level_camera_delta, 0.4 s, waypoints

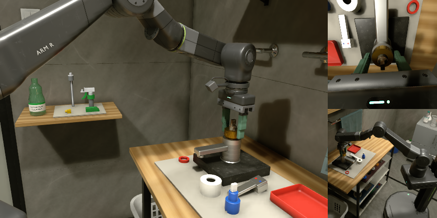R 214 277 768, 0 100 0, -45 0 89, 58. Camera 410, 0 26 96, 100 -1 0

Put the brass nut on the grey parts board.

R500498500500588500500
